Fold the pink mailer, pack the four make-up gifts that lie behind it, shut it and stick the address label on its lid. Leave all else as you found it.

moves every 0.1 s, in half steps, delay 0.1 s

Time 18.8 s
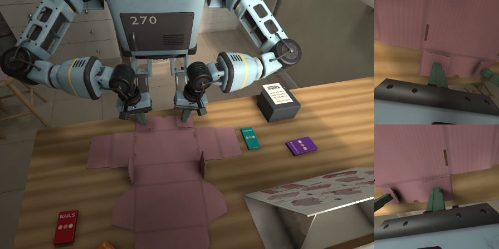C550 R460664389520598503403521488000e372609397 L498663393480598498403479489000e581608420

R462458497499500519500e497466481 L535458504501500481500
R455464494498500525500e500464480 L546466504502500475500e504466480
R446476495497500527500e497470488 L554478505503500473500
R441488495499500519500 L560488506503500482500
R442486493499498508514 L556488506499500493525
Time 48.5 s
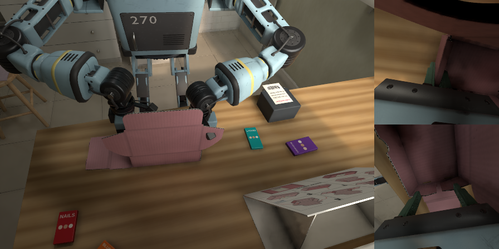C550 R454650363500600500513500401081e380587384 L509663367501600499401501488009e573591406

R500504496
hold
hold
R483480504500518500476 L499506502500500500490
R464458509500536500460 L499512502
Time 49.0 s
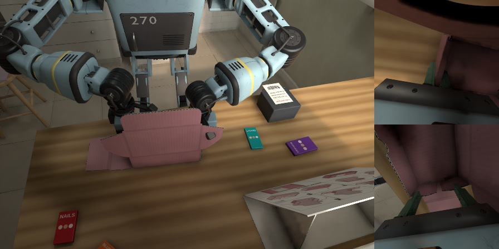C550 R454650362500600500511500401082e380586384 L509662367501600499401501488009e573591406

R450462509500550500460 L500510500
R445484512500558500460
R443500506500560500461
R444506498501560498500e454498526
R444512494501560498500
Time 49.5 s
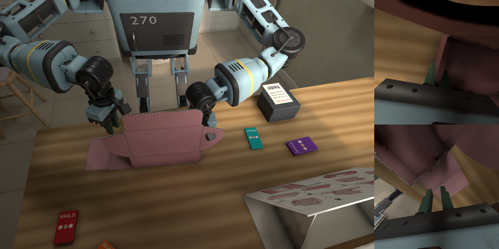C550 R440644364500600500461500408013e368584389 L509663367501600499401501487009e573591406

R444514489500560500500
R445518487502560501500
R445516487502560501500
R445516487500560500500
R445522486500560500490
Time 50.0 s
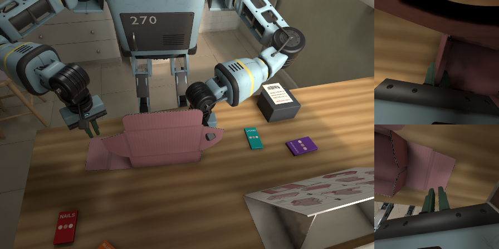C550 R426647361500600500420501440010e357585397 L509663367501600499401501488009e573591406

R439536481500560500500e475504524
R438546478499554502500
R461534484499532502500
R487514495500512500500
R498502499
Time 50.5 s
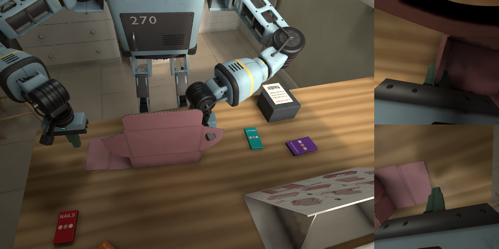C550 R411656356500600500401500486000e351587403 L509663367501600499401501488009e573591406

hold
hold
R502536494500498500500
R505568489
R505562493500498500500
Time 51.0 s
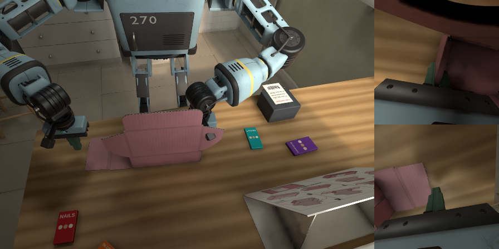C550 R411661355500600500401500486000e351588403 L509664367501600499401501488009e573591406

R505536498
R508518501
R510508502
R509502499
R511502500
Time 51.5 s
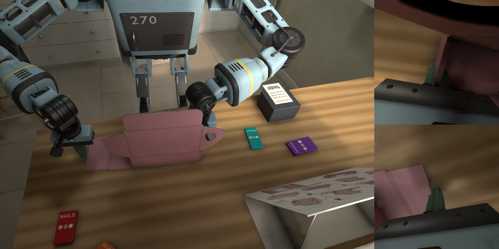C550 R413668355500600500401500485000e354593402 L509663367501600499401501488009e573591406

hold
hold
hold
R504494502
R504486500
R509478499 L500504500500500500500
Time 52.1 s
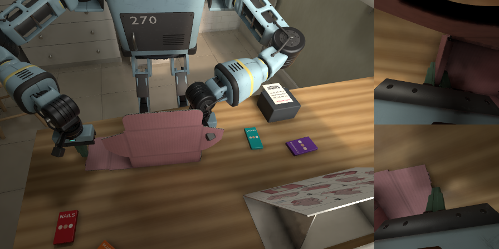C550 R414668355500600500401500485000e355593401 L509663367501600499401501488009e573591406

R513470501
R519456501e502478490
R527446503
R536440507
R536444507
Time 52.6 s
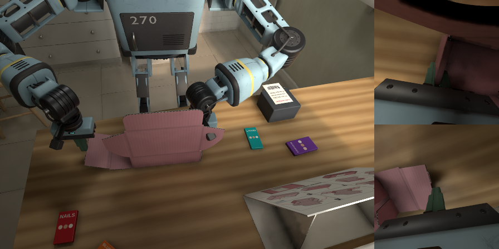C550 R417658355499600500401499486000e355589399 L509663367501600499401501488009e573591406

R506468500
R474500495
R459536494
R463562495
R475574498
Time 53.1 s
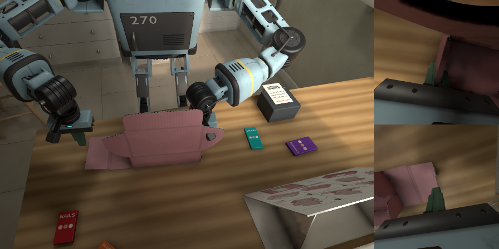C550 R416654355500600500401500485000e354588400 L509663367501600499401500488009e573591406

R490570498e506522502
R504544500
R513510501
R514488502
R514474502
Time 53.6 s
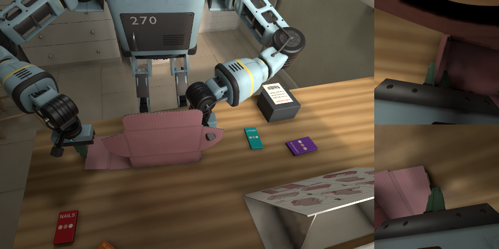C550 R414668355500600500401500485000e355592401 L509663367501600499401500488009e573591406

R521458502
R531448504
R543442505
R552440507501500498514
R558440507501500498507
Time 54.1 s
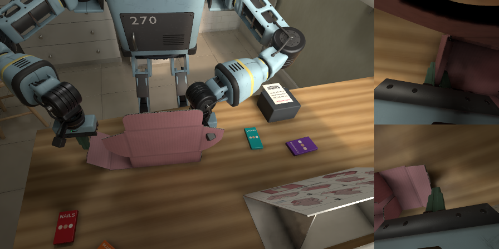C550 R419656356500600500401499486000e356589399 L509663367501600499401501488009e573591406

R562446507500498500510e532480470
R561454509e537482470
R558464507500500500526e538488472
R547476507
R540482504501500498523
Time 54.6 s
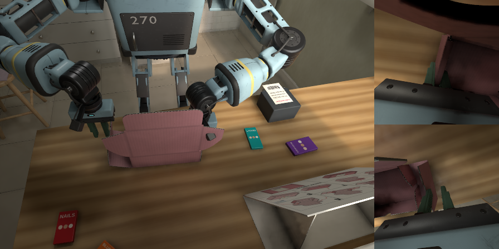C550 R435642358499600500401499485030e365585391 L509663367501600499401501488009e573591406

R542490505
R545500506500500500518
R545510506
R543518505500500500508
R539526506
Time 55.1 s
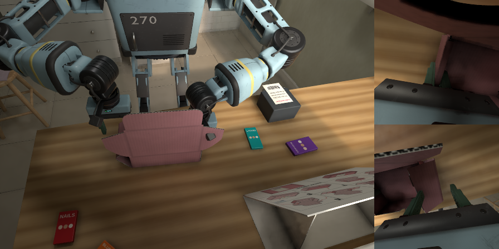C550 R447640360500600500401500486066e374586386 L509663367501600499401500488009e573591406

R533528503500500500503
R525526502
R516524503
R508516501
hold
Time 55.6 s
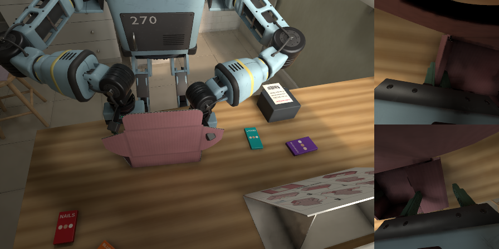C550 R455647361500600500401500486076e382590385 L509664367501600499401500488009e573591406

hold
R501516498
R503528499
R500526500
R500516500e500500500
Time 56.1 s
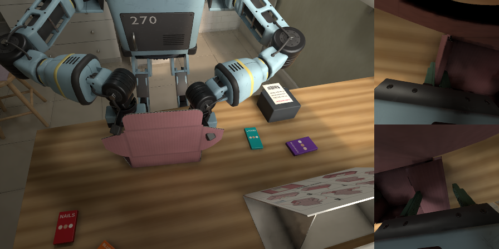C550 R456650361500600500401500486076e382592385 L509663367501600499401500488009e573591406

hold
hold
hold
R500504500500500500484
hold
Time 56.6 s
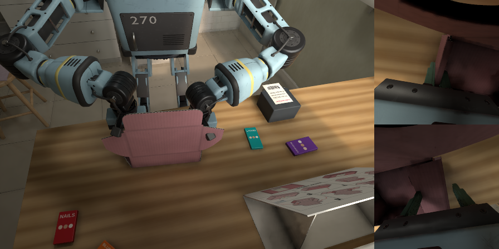C550 R456652361500600500401500486076e382592385 L509664367501600499401500488009e573591406

R496504500501500503500 L502504501
R494506500
R502514501
R515526506
R518538508499502502494
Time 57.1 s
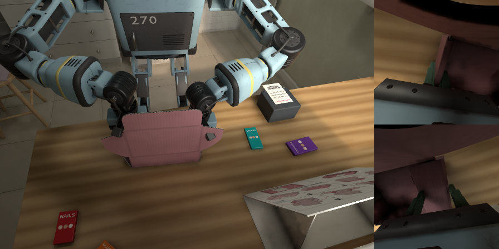C550 R457652361501600500401501486060e383592385 L509663367500600499401500488009e573591406

R508544506
R496538500500500500487
R488530497
R487518499500500500486
R487508499
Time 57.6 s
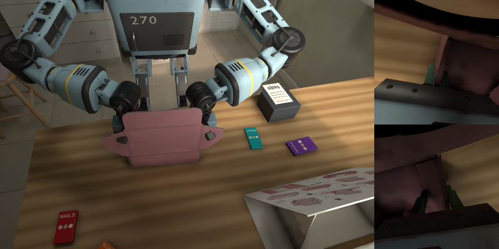C550 R458661362501600500401501486046e384597386 L509664367500600499401500488009e573591406

R490502498500500500490
R490496498502500501490
R492492499501500503493
hold
hold
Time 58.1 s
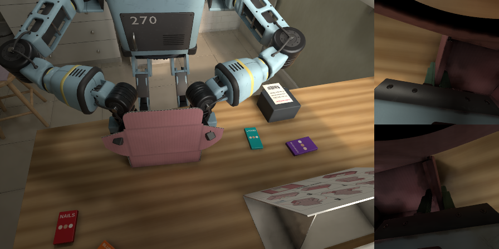C550 R456661362501600500401501486024e382597387 L509663367500600499401499488009e573591406

R496500498
R496500498499500502490
R496500498499500502490
R498500499500500504490
R500500500500500504490
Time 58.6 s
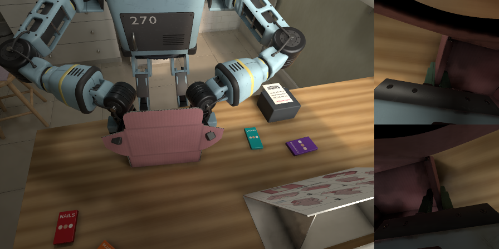C550 R455661362502600500401502486019e381596387 L509664367500600499401500488009e573591406

R500500500498500504492
R502502501499500502493
R502502501499500502493
R504500500499500502511
R503498499
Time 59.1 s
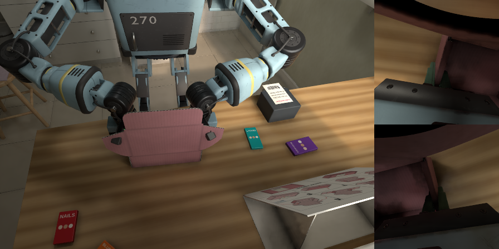C550 R454661362500600500401500487009e381596387 L509664367501600499401501488009e573591406

R498498499
R496504498
R498510499
R500514500
R501512498
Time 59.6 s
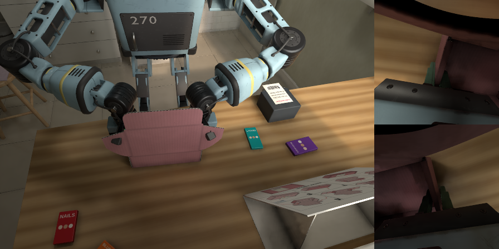C550 R454662362500600500401500487020e382597387 L509664367501600499401501488009e573591406

R500508500
hold
hold
R499500497500500500480
hold
hold
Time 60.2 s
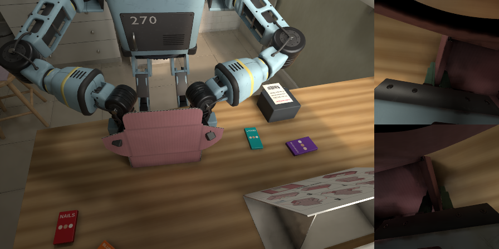C550 R454664362500600500401500487020e382598387 L509663367501600499401500488009e573591406

hold
R500500500
hold
hold
hold
hold
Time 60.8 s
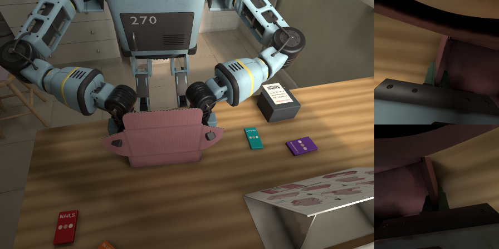C550 R454664361500600500401500487009e382598387 L509664367501600499401500488009e573591406

hold
R500504500502500501504
R500508500
R500512500
R500516500
R500518500
R500522500
R500524500
